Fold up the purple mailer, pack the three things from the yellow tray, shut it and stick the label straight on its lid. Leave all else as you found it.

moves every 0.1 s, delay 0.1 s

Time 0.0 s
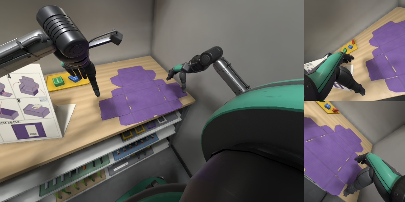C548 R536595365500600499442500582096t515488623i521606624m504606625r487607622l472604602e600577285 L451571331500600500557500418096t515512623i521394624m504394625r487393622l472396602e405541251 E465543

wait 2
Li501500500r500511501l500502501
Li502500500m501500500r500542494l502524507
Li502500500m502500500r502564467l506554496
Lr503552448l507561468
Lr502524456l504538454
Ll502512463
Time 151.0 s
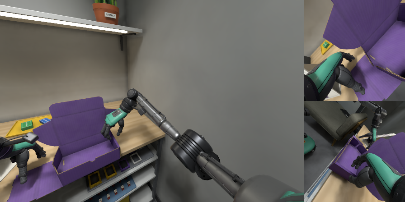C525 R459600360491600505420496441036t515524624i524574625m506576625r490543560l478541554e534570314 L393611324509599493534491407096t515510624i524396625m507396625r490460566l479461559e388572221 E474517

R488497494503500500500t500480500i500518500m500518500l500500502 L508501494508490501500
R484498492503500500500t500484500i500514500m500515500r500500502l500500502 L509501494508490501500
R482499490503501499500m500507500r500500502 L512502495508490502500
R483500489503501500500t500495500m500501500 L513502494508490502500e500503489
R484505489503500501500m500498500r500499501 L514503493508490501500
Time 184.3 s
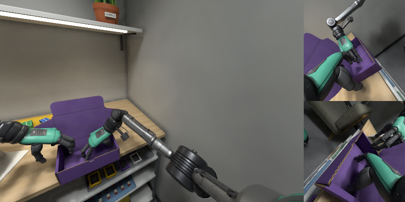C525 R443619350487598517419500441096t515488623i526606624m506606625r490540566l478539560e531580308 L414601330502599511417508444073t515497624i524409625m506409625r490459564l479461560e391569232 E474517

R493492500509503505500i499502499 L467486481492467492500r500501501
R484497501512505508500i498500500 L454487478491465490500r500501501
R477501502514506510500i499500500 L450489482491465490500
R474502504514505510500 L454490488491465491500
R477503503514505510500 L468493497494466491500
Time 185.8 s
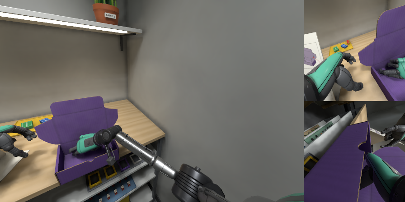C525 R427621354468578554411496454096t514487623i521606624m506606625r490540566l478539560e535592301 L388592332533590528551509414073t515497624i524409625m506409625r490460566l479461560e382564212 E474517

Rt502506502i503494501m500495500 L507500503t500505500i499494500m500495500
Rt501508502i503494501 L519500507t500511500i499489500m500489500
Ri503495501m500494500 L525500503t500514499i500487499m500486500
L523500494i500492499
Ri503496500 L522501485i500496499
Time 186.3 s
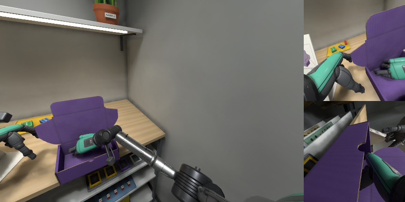C525 R427620354467578554412495453096t512491623i521603625m506600625r490540566l478539560e535592301 L396591332533590528551509414096t515510624i524396625m506397626r490460566l479461560e383565214 E474517

Rt503503501i503498500 L525501480m500498500
Rt503516503i502495502m500493501r500500499l501500499 L530501485499501500500
Rt503527503i502490503m500488500r500500497l501500497 L533501494i501500500
Rt504529503i502488503m500487500 L532501503
Rt505519501i502488503m500494500r500500497l501500497 L530501510e504504517
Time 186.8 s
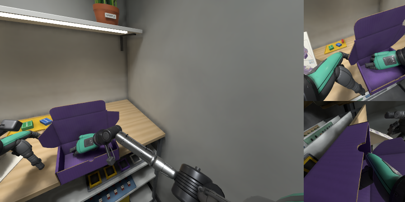C525 R427620354467577554412495453076t510505626i521602625m506590625r490540564l479539558e535592301 L410591325532590528551508415096t515512623i521392623m506394625r490460566l479461560e382566209 E474517

Rt505504500i502491501m500502500r500500497l501500497 L524501513i504502501
Rt505494499i502494500m500506500 L517501513i504503501
Rt504490500i503496500m500507500r500500497l500500498 L510501510
Rt504488500i503497500m500505500r500500497l500500498 L504501507i504502501
Rt504488500i503498501m500504500r500501498l500501499 L494500497499502501500i504500500
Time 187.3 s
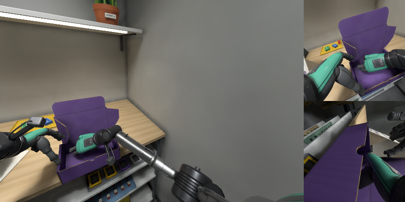C525 R426620354467577554412495453070t511511626i520598625m506593625r490540560l479539554e535592301 L419592330532590528551508414096t515512623i523396625m506394626r490460566l479461560e384568217 E474517

Rt504490499i503498500m500503500r499502500l500501500 L480499482498504503500
R503503501r499502501l500501501 L470498469498505504500i502499500
R503492498t505494499i503498500m500502500r500501502l500500502 L466497460498506504500i501497499
R508477495494498494500t504496500r500500503l500499502 L475498462497510506500i499496499
R516461491486495489500t501496499i501500500m500502499r500499505l500499505 L492498471497516510500i498498499
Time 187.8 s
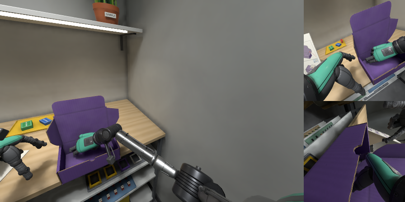C525 R428618352469579553412497453083t515499625i523598625m506597626r490541560l479540555e536591301 L406591315529593523543509410096t515512623i526395625m506394626r490460566l479461560e381562202 E474517

R526456493481494486500m500502499r500499505 L506500480496522512500
R532458497478494485500m500501500r500499503l501499502 L512503485496525513500i499499500
R536466507479498487500r500500502l501500501 L513505494497527514500
R540475518483506491500t500499500 L511506504499529514500
R545483527485512494500l500500501 L514507517502530514500e502508527
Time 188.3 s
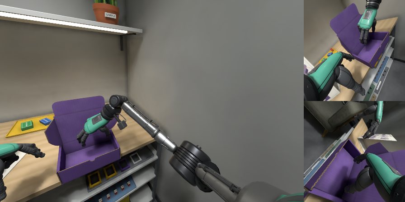C525 R444598351486597521415500448088t515496624i523598625m506599625r490540566l479539559e533578311 L409592307512599508498509400096t515512623i524395624m506394626r490460566l479461560e380558196 E474517

R547487532486514496500 L520508530504532513500e504511538
R546490533487518497500 L527509541505533513500
R544493532488523497500 L531510547506532513500
R541493530489525497500 L531510549506532513500
R538493530489526497500 L528511548506533514500
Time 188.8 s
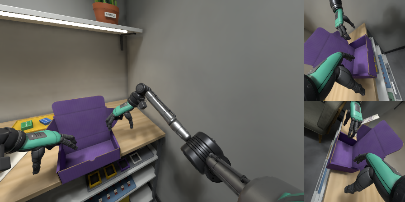C525 R469593367496600500402496481088t515495624i523598625m506599625r490540566l479539560e543572315 L422597326494599515440508420096t515512623i524394624m506394626r490460566l479461560e384564218 E474517

R530494528489527498500 L522512542507525513500
R521495524490527498500 L516514533510512511500
R509496516491527500500 L511517526512502509500
R498498509492528504500 L507520522513495508500
R490500506493529507500e511514494 L504522520513493507500
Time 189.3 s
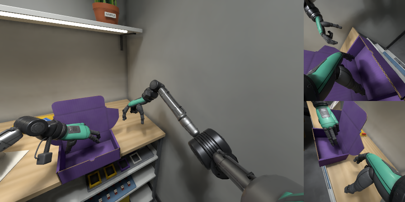C525 R480590379493598482405499532088t515495624i523598625m506599625r490540566l479539560e549569317 L431605347479592533419503441096t515512623i524394624m506394625r490460566l479461560e395568239 E474517

R486501505493530509500 L503522519512495507500
R483501505494531510500 L501521517511497507500
R480501505494531510500 L500521516510499506500
R483500503496522508500 L498519512508500505500
R492500501498510504500 L498517506505500503500
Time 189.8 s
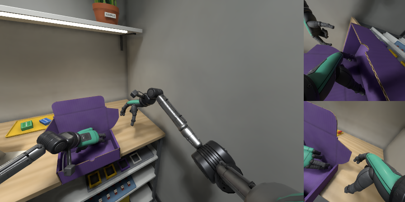C525 R470590382466592481437492578088t515495624i523598625m506599625r490540566l479539560e552578313 L432616357467581548422505437096t515512623i524394624m506394625r490460566l479461560e399575241 E474517

L498514501503500502500e501503498
L499513500
L499508500
L499508499
Li501500500
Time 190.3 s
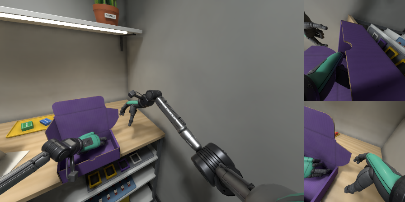C525 R469590383463591482441492581088t515495624i523598625m506599625r490540566l479539560e551580312 L431621359464578552422506438096t513513623i523394624m506394625r490460566l479461560e401577241 E474517

L498507500t504499501
Li502500500
Lt505499501i503500500
Lt506498501
hold
R499501501 Lt506498501i503500500
R498502502 Lt507498501
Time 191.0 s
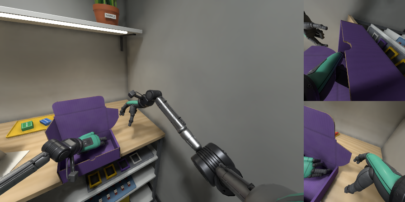C525 R469590383463591482441492581088t515495624i523598625m506599625r490540566l479539560e552580312 L432621359465578552422506438096t513513623i523394624m506394625r490460566l479461560e401577241 E474517

Li503501500
Lt507498501i504501500
Lt508498501
hold
R498501500t500504500i500495500m500497500 Li503503501
R490503493t500510500i500490500m500491500 L498509500t508497501i503505502
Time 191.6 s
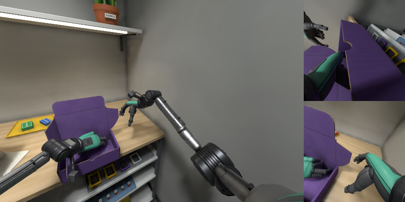C525 R468591383463591482441492581088t515495624i523598625m506599625r490540566l479539560e551580312 L431621359464578552422506438096t514513623i524394624m506394625r490460566l479461560e401577241 E474517

R484504485t500513500i500487500m500488500 Li502506502
R489503482500499500500t500512500i500487500m500488500 L498510499i502507502
R497502482t500512500i500487500m500488500 Lt509496502i502507502
R503501478t500512500i500501500m500488500 Li502508502
R503500474t500511500m500488500 Lt509495502i502509503
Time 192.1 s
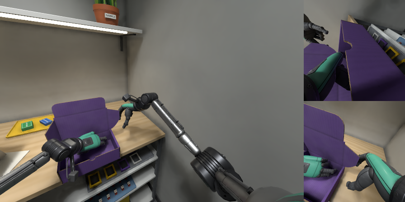C525 R464592375463591482441492580057t515511624i523582625m506583625r490540566l479539560e552584310 L432621359465578552422506438096t514514622i524395624m506394625r490460566l479461560e401577241 E474517

R495500473t500509500i501504500m500495500 Lt509494502i502510503
R485500475t500502500m500494500 Li502511503
R477501479t500502500m500496500
R474501485t500502499i501497500m500498499 Lt510493503i502511503
R476501493t501514497i501491500m500494498r500500498l500501498 Lt510492503
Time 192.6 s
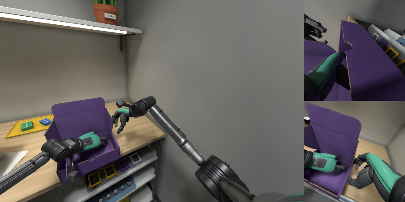C525 R461592362463591483441492580043t515521624i522587625m506571626r490540566l479539560e554588307 L431621359465578552422506438096t514515622i524396625m506394625r490460566l479461560e400577241 E474517

R481501499t502526492i500485499m500488495r500500497l501500497 Lt509492503i502511503
R487501501t503532488i500483498m500484494r500500497l501500497
R496500504501499499500t502523491i500486498m500489496r500500497l501501497 Lt509492503i502511502
R514499509502497498500t498479507i501498501m500510504r500500502l500500502 Li502510502
R532498514502496497500i502503502r500500502l500500502 Lt509491503i502509502
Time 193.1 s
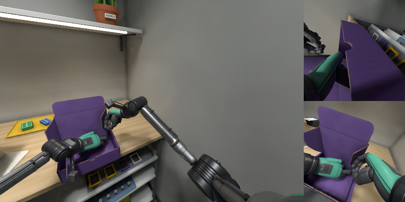C525 R453592361464592482440492580000t518553614i522566623m506556620r490540563l479539556e548588307 L432621359465578552422506438096t515514622i524397625m506394625r490460566l479461560e401577241 E474517

R544496517503495496500i502506502l500499502 Li502509502
R545493516503496496500r500500502l500500501 Lt510492503i502510502
R530488508504499496500i500501500l500500501
R511479499504502496500r500500501 Lt510491503i502511503
R500466494505504497500 Li502512503
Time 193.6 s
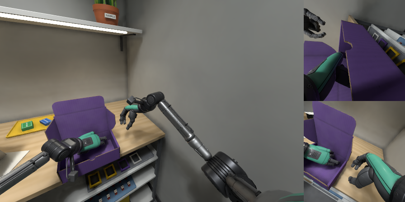C525 R473588367471595486435491576031t515524625i524571625m506569625r490540566l479539559e560585308 L431621359465578552422506438096t515513623i524397625m506394625r490460566l479461560e400577241 E474517

R495455494505505497500
R490450498505505497500
R482448505505504496500
R470447514506503496500
R461449518506503497500
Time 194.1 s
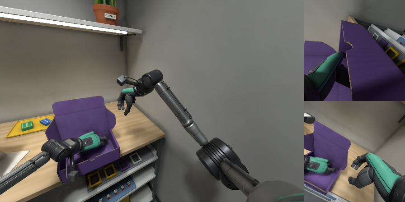C525 R470565366476597498441487580031t515524625i524570625m506569625r490540566l479539559e553574315 L431621359465578552422506438096t515513623i523398625m506394625r490460566l479461560e401577241 E474517

R459463517506502496500
R461479513506502495500 Lt509490503
R463492507506503495500 Lt509490502
R463500502506503494500
R463505497505503493500
